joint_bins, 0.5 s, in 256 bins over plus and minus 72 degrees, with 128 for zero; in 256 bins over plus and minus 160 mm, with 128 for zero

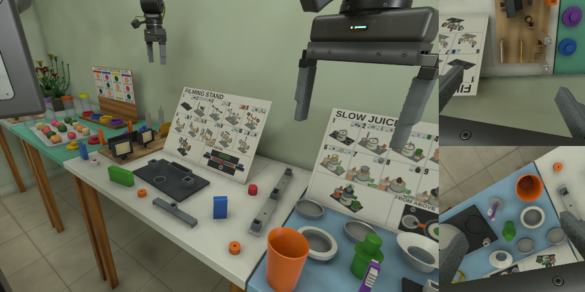R joints -30 126 23 116 -65 22 137, 423 -469 362, 0 0 -100, 0 100 0, 110. L joints 125 38 -129 87 -76 28 133, 561 389 384, 0 0 -100, 0 100 0, 110. Torso joints 847. Base. Camera 125 -583 448, 58 71 -41, 78 -62 2

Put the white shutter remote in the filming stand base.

129 128 128 129 128 128 129 255 128 128 128 128 128 128 128 255 128 128 128 131
